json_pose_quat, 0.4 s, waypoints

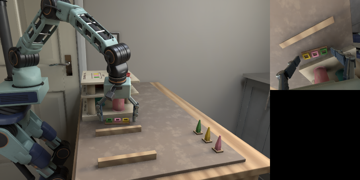R 442 -383 31, 5 25 -97, -97 23 1, 123. Base. Camera 317 -1043 366, 27 91 -30, 96 -28 2
{"arm": {"position": [0.442, -0.383, 0.031], "rotation": [0.099, -0.617, 0.777, 0.085], "gripper": 0.123}, "base": [0.000, 0.000, 0.000]}

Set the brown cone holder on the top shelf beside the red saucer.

{"arm": {"position": [0.442, -0.383, 0.030], "rotation": [0.098, -0.620, 0.774, 0.085], "gripper": 0.083}, "base": [0.001, 0.000, 0.001]}
